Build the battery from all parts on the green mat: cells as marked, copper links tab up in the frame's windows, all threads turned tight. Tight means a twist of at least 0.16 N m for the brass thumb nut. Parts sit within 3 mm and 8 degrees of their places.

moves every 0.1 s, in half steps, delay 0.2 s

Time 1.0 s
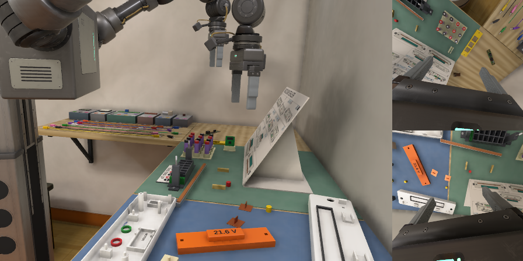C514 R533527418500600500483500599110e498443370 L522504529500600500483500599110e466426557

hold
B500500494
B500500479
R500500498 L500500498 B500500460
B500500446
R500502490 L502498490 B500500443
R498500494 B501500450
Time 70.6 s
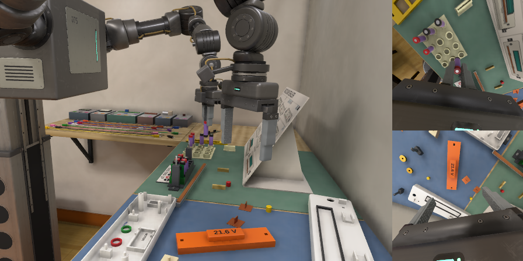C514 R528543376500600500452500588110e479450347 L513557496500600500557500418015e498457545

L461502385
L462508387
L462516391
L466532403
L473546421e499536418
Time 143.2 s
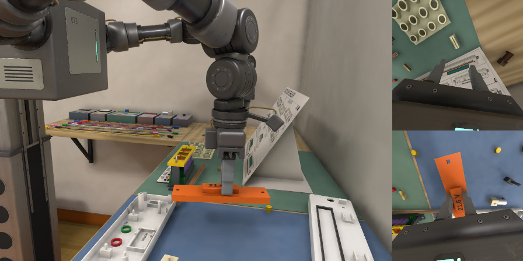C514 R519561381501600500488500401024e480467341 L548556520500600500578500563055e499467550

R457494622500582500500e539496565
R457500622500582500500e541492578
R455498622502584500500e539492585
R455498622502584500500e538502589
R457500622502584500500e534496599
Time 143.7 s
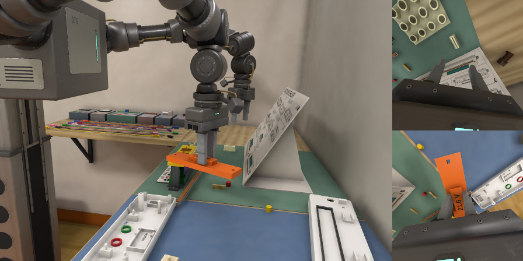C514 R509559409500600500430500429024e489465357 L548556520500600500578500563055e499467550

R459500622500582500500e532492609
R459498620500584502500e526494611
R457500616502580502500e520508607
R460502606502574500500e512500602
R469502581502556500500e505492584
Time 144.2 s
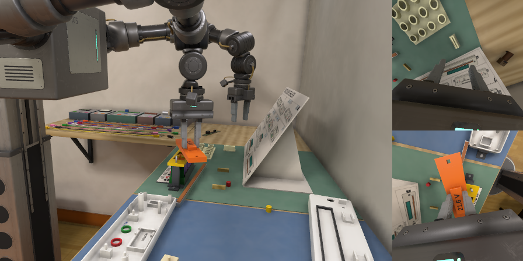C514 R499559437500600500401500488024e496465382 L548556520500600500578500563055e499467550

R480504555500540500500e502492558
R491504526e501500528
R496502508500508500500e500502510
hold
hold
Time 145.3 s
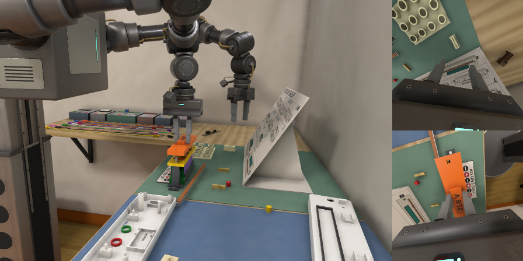C514 R495561449500600500402500517024e497465395 L548556520500600500578500563055e499467550

R500524500
R500522500
R500516500
hold
hold
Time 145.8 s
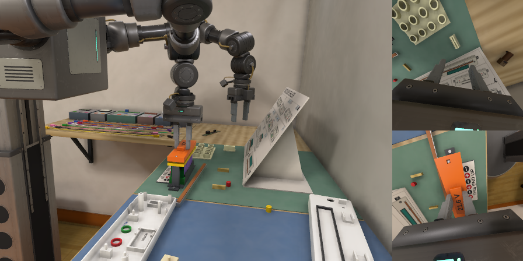C514 R495566449500600501402500517024e498469395 L548556520500600500578500563055e499467550

hold
hold
R500500500500500500510
R500500500500500500509
hold
hold
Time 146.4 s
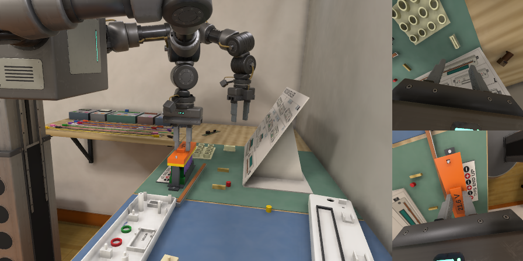C514 R495566449500600500402500517033e498469395 L548556520500600500578500563055e499467550

R500492498
R502478492
R509470470500494500500
R519474435500486500500
R530484403500478500503e486472410
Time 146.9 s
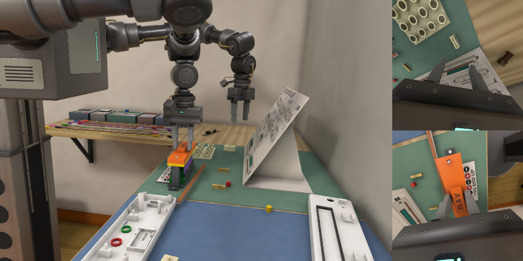C514 R495564449500600500401500517033e497467393 L548556520500600500578500563055e499467550

R535492385500474500500
R537496380500472500500
R535498383498472500500
R537500380498472500500
R537500380500474500500
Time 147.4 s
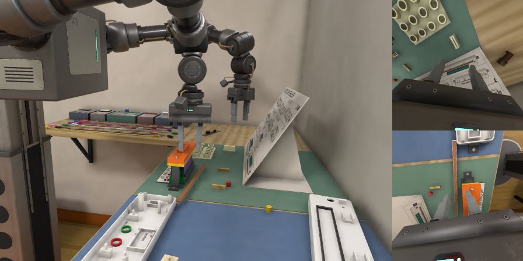C514 R501561428500600501400500501036e494463375 L548556520500600500578500563055e499467550

R537500380500474500500e463492413
R535500381500474500500e461490421
R535500383498472500500
R537500380500472498500
R537498380500472498500
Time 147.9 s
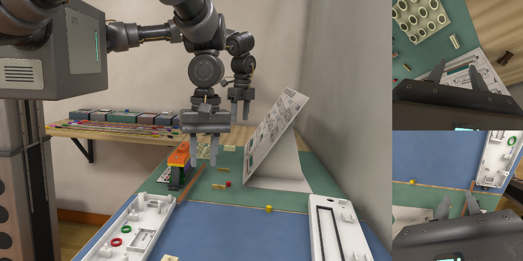C514 R511561397500600500403500477036e484462349 L548556520500600500578500563055e499467550

R537498382500472500500e462512441
R537500380498472500500e468514453
R537500380498472500500e470512459
R537500380498474500500e475516465
R537498382500472500500e481518473
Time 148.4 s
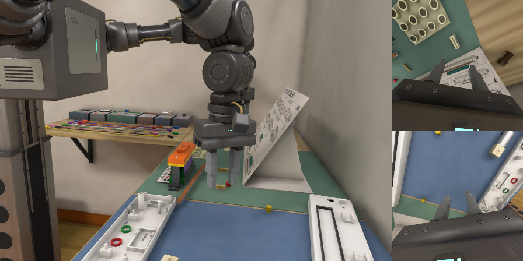C514 R520561369500600500410500456036e476464336 L548556520500600500578500563055e499467550

R535502381500472500500e487526478
R535504381498472498500e494520488
R535516385498474498500e504530498
R536534391498474498500e516544511
R530556409500478500500e527558521
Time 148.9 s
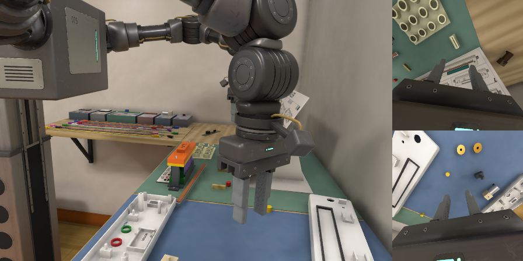C514 R528561344500600501421500439036e473468332 L548556520500600500578500563055e499467550

R523578431498482500500e531574527
R514582457e523570527
R507570480498494498500e515560515
R504542496500498498500
R500520502
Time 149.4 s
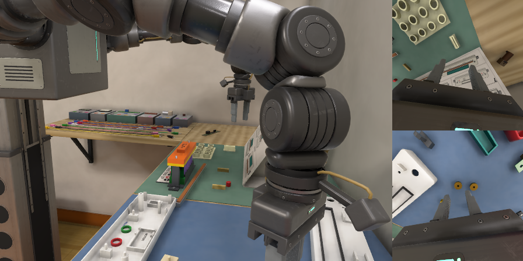C514 R534576323499600500432500427036e479484337 L548556520500600500578500563055e499467550

hold
hold
hold
R500510500
R500522500500502500500
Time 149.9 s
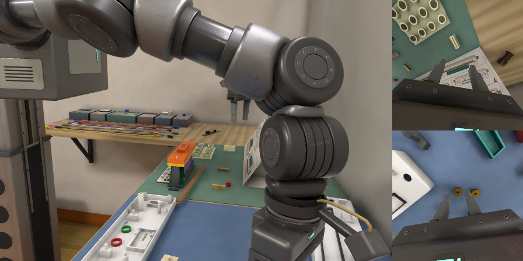C514 R534580323500600500432500426036e479486338 L548556520500600500578500563055e499467550

R498532502
R500532500500504500500
R500526500
R500516500500502500478
hold
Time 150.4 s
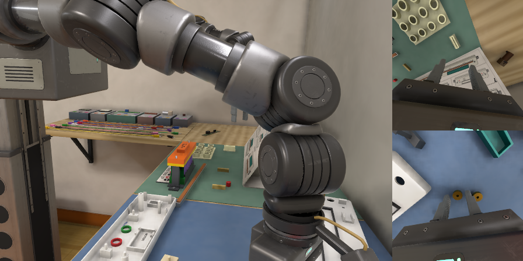C514 R534586323500600500431500428036e479490339 L548556520500600500578500563055e499467550

R498502500
R500500500
hold
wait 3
R500482500
R500460502500498500500
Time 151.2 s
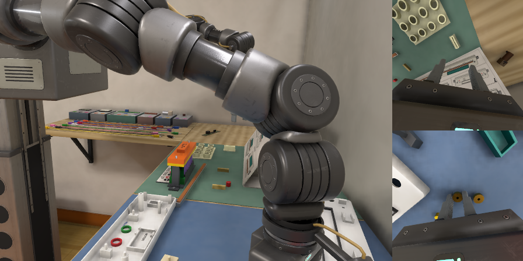C514 R534587323500600500431500428022e480491340 L548556520500600500578500563055e499467550

R496428508500492500500
R491406520500482500500
R482400543500462500500
R475410565500440500500
R467434581500424502500
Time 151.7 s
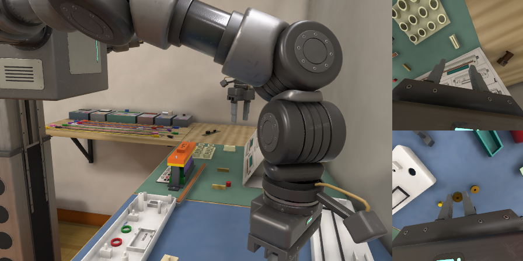C514 R534574326500600500436500423022e477483336 L548556520500600500578500563055e499467550

R466460589500416502500e482446489
R464482594500412502500
R464494594502412502500
R462498596502410502500
R462500594502412500500
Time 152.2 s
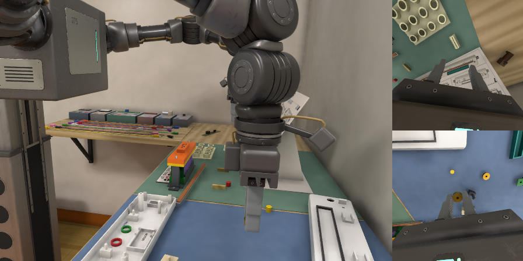C514 R525562347500600499502499400022e472467331 L548556520500600500578500563055e499467550

R462500596500410500500
R464500594500412500500
R464498596500412502500
R464498594502412502500e525480537
R464500594502412500500
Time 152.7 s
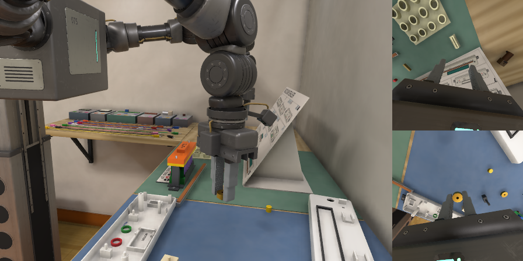C514 R516562369500600499568499427022e475464335 L548556520500600500578500563055e499467550

R464500592502412500500
R462500594500412500500
R464500594500414500500
R462500596500412500500
R462500594500412502500e535484569
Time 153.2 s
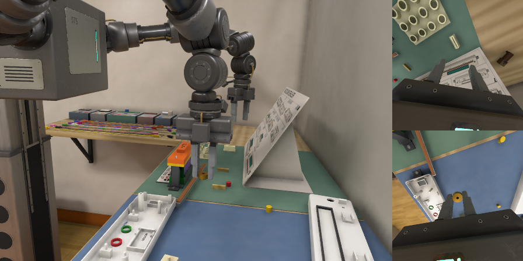C514 R508562391501600500600499491022e482460346 L548556520500600500578500563055e499467550

R462498594500412502500
R464498592500412500500
R464500596500412500500
R464500594500412500500
R466500589500416502500
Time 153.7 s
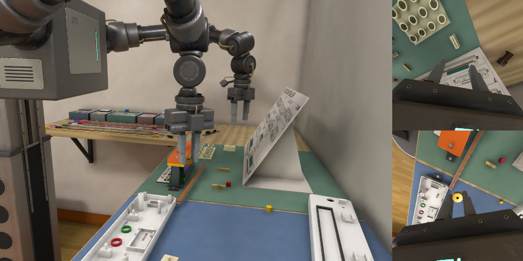C514 R500562411500600500585500553022e488458360 L548556520500600500578500563055e499467550

R467502581500424500500e519492579
R474504561500442500500e513496566
R482506543502460500500e508498546
R491504520502478500500e503502520
hold
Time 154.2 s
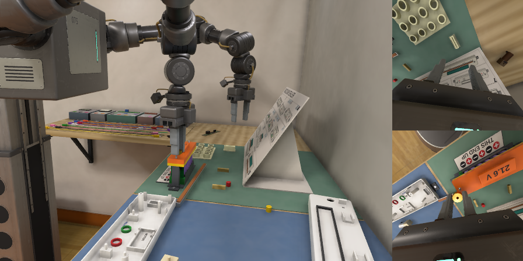C514 R492562431500600500537500593022e494457381 L548556520500600500578500563055e499467550

R500500500
hold
hold
hold
R500504500
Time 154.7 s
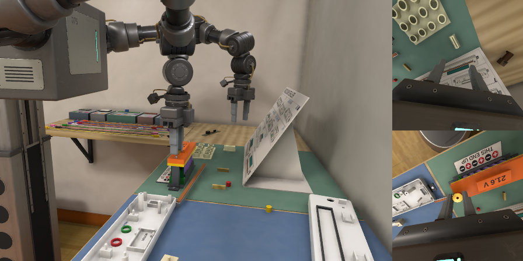C514 R492563432500600500533500594022e494457382 L548556520500600500578500563055e499467550

R498510500
R498512500
R500510500500504502500
R500506500500528502500
R500502500500558500500
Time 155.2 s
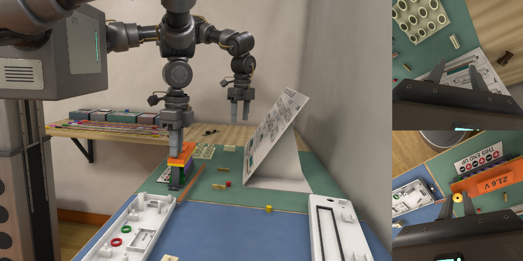C514 R491565432500600500534500594022e495458382 L548556520500600500578500563055e499467550

R500500500500592500500
R500500500500614500500
R500500500500626500500e502510496
R500500500500630500500
R500500500500630500500
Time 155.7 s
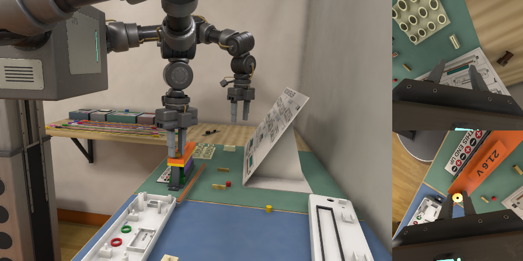C514 R491565432500600500588500548022e495461381 L548556520500600500578500563055e499467550

R500500500500630500500
R500500500500630500500e502514492
R500500500500630500500
R500500500500630500500e502510494
R500500500500632500500
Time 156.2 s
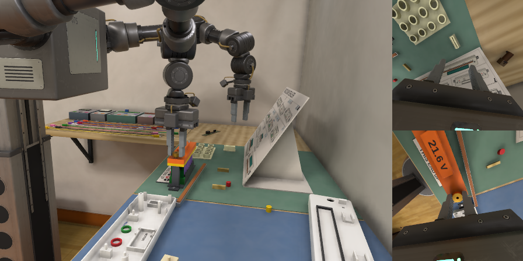C514 R491565432500600500585500448022e495464379 L548556520500600500578500563055e499467550

R500500500500630500500
R500500500500632500500e500508496
R500500500500630500500
R500500500500630500500
R500500500500630500500
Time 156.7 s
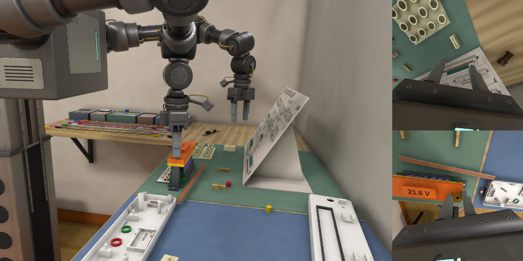C514 R491565432500600500506500400022e496467378 L548556520500600500578500563055e499467550

R500500500500630500500e502512496
R500500500500632500500
R500500500500630500500
R498500500500630500500e500510498
R498500500500630500500e500500498
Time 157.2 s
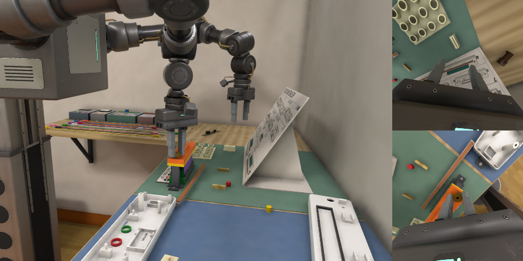C514 R491565432500600500416500445022e496470377 L548556520500600500578500563055e499466550

R500500500500630498500e500484504
R500500500500630500500
R500500500500630500500e500498500
R500500500500626498500
R500500500500612498500
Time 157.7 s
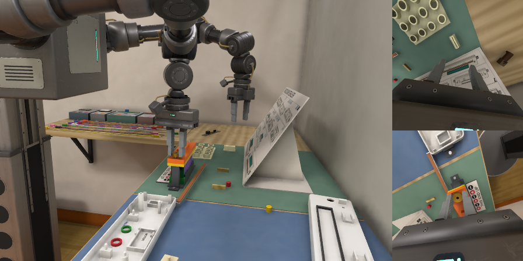C514 R491565432500600500416500555022e496470377 L548556520500600500578500563055e499467550

R500500500500588500500
R500500500500554500500
hold
hold
hold
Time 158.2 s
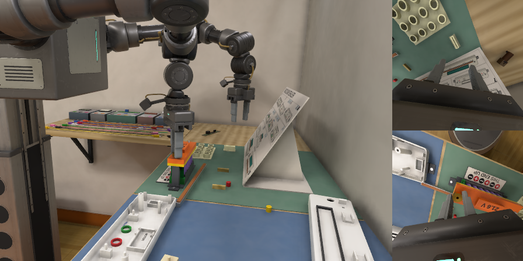C514 R491565432500600500464500593022e496472376 L548556520500600500578500563055e499467550

R498500500500500500510
R498500500500500500509
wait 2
R500500500500496500500
R500500500500472500500e500492502
R500500500500444500500
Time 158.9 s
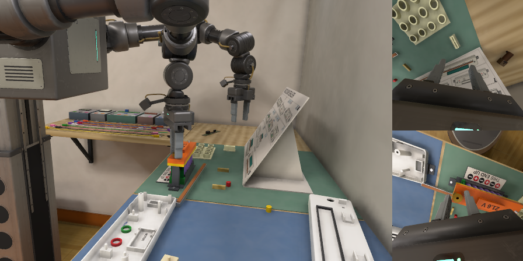C514 R491565432500600500464500593031e496472376 L548556520500600500578500563055e499467550

R500500500500410498500
R500500500500388500500
R500500500500374500500e498484508
R500498500500370500500
R500498500500372500500
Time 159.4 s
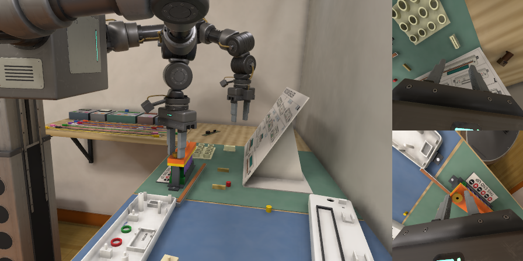C514 R491565432500600500417500556031e496470377 L548556520500600500578500563055e499467550

R500498500500370500500
R500500500500370500500e500488504
R500500500500370500500
R500500500500372500500e498482510
R500500500500370500500
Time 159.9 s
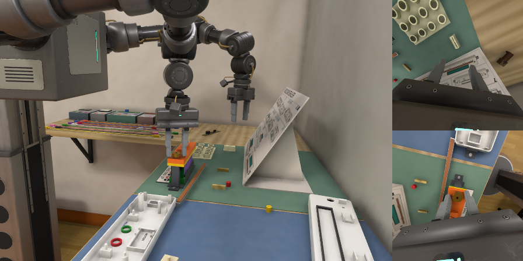C514 R491565432500600500406500465031e496467378 L548556520500600500578500563055e499467550

R500500500500370500500
R500500500500372500500
R498500500500372500500e500486504
R498500500500370500500
R500500500500370500500e498482508
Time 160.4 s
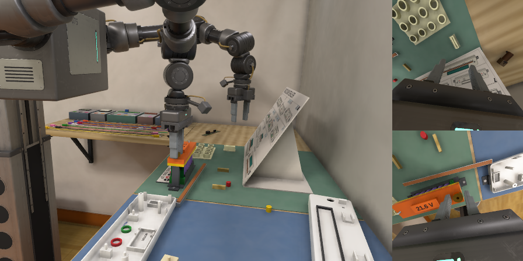C514 R492565432500600500494500400031e495464380 L548556520500600500578500563055e499467550

R500500500500372500500
R500498500500372500500
R498498500500370500500e498484506
R500500500500370500500
R500500500500372500500
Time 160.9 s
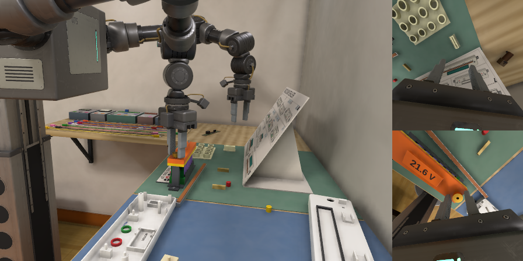C514 R491565432500600500577500436031e495461382 L548556520500600500578500563055e499467550

R500500500500372500500e496484508
R500500500500372500500
R500500498500370500500
R500498500500370500500
R500498500500370500500e496486512
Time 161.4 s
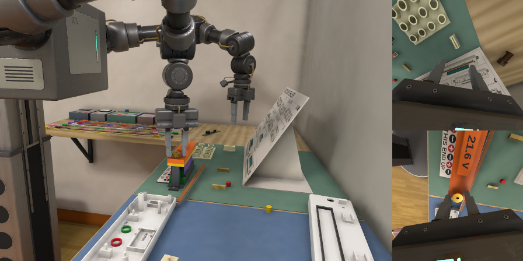C514 R491565432500600500589500545031e494457384 L548556520500600500578500563055e499467550

R500500500500374500500
R500500500500390500500
R500500500500410500500
R500500500498442500500
R500500500500466500483
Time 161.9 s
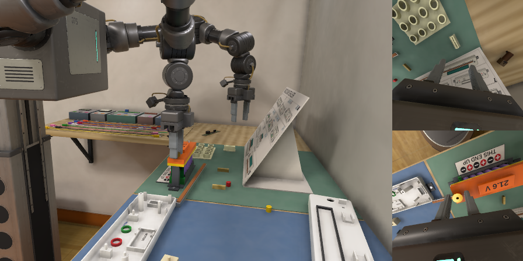C514 R491565432500600500519500598031e494455385 L548556520500600500578500563055e499467550

hold
hold
R500500500500500500500
R500500500500504500500
R500500500500528500500
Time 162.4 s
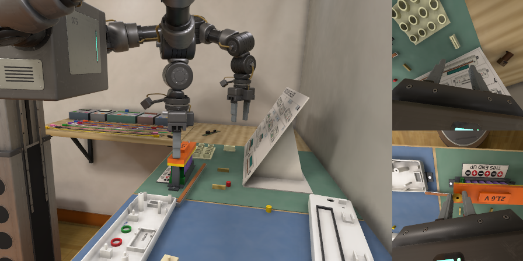C514 R491565432500600500491500600021e494454386 L548556520500600500578500563055e499467550

R500500500500558500490e500500502
R500500500500590500500
R500500500500612500500
R500500500500624500500
R500500500500628500500
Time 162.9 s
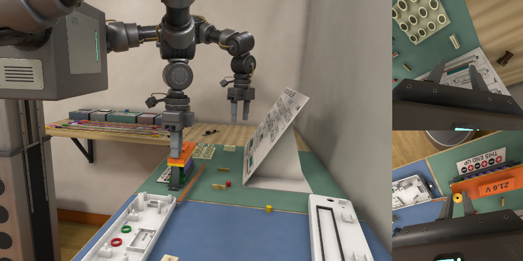C514 R491565432500600500541500591021e494455385 L548556520500600500578500563055e499467550

R500500500500630500500e504512490
R500500500500630500500
R500500500500630500500
R500500500500628500500e502512492
R500500500500628500500
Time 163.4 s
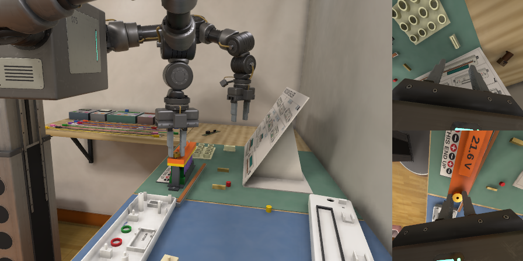C514 R491565432500600500599500510021e495459383 L548556520500600500578500563055e499466550

R500500500500628500500
R500500500500628500500e502512492
R500500500500628500500
R500500500500628500500
R500500500500630498500e502512492
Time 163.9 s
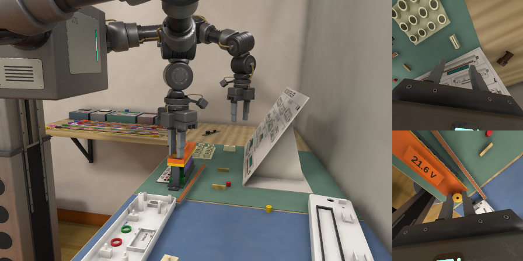C514 R491565432500600500567500426021e495461381 L548556520500600500578500563055e499467550

R500500500500630498500
R500500500500628500500
R500500500500628500500e502512492
R500500500500630500500
R500500500500628500500e500508498
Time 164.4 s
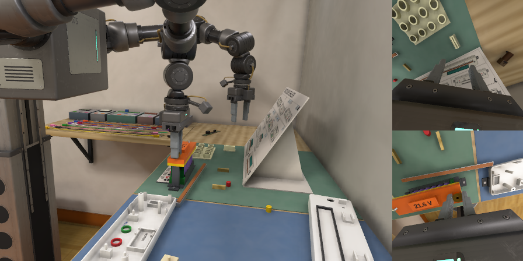C514 R491565432500600500470500405021e496465379 L548556520500600500578500563055e499467550

R500500500500630500500
R500500500500628500500
R500500500500628500500
R500500500500630500500e500510500
R500500500500628500500
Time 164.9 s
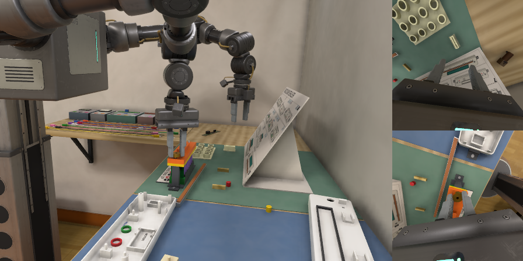C514 R491565432500600500402500478021e496468378 L548556520500600500578500563055e499467550

R500500500500630500500
R500500500500626500500
R500500500500610500500e500508502
R500500500500588500500
R498500500500552500500
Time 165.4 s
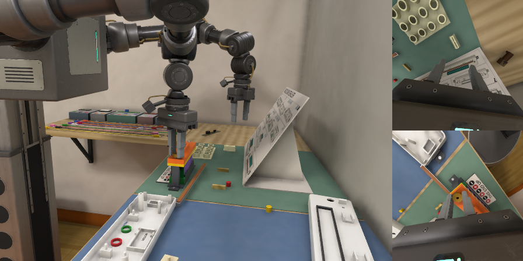C514 R492565432500600500438500578021e496471377 L548556520500600500578500563055e499467550

hold
R498500500500504500500
hold
hold
R498500500500500500510
hold
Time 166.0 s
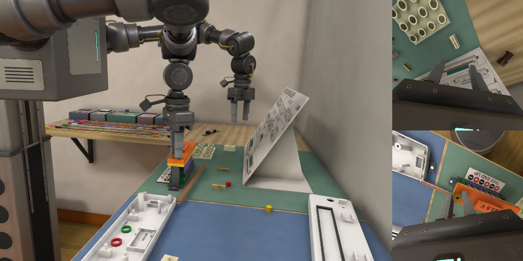C514 R492565432500600500457500590021e496471377 L548556520500600500578500563055e499467550

hold
hold
R500500500500486500500
R500500500500460500500
R500500500500426500500
R500498500500398500500e500488504
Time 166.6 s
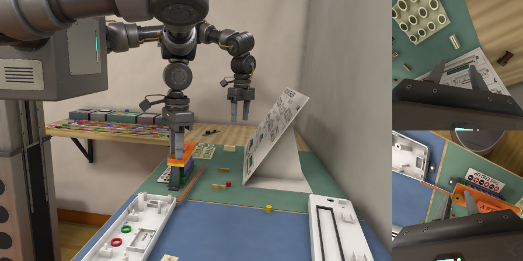C514 R491565432500600500453500588031e496471377 L548556520500600500578500563055e499467550

R500498500500380500500
R502498500500374500500
R500502500500372500500e498486510
R500500500500372500500
R500500500500372498500
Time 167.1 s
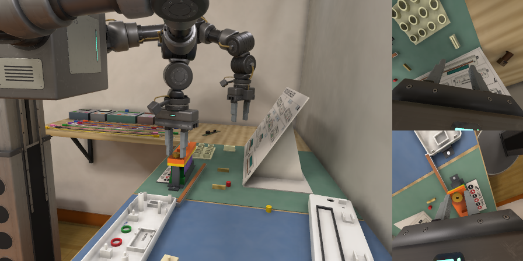C514 R491565432500600500402500521031e496469378 L548556520500600500578500563055e499467550

R500498500500374500500
R498500498500372500500e498486510
R500500500500374500500
R500500500500372500500
R500500500500372500500
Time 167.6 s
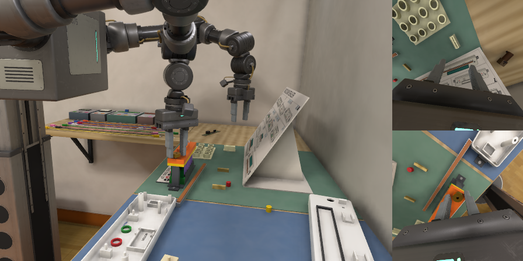C514 R491565432500600500425500433031e496466379 L548556520500600500578500563055e499467550

R500498500500372500500e498484508
R500498500500372500500
R500500500500372500500
R498500500500372500500
R500500500500374500500e498484508
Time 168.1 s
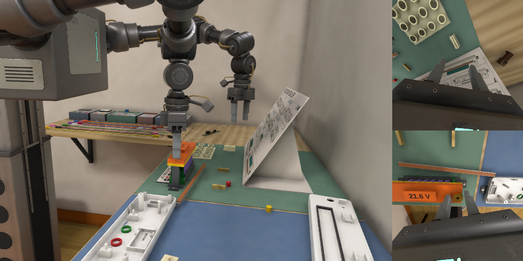C514 R492565432500600500529500404031e495463381 L548556520500600500578500563055e499467550

R500500500500372500500
R500500500500372500500
R498500500500372500500
R500498498500372500500e496482508
R500498500500372500500
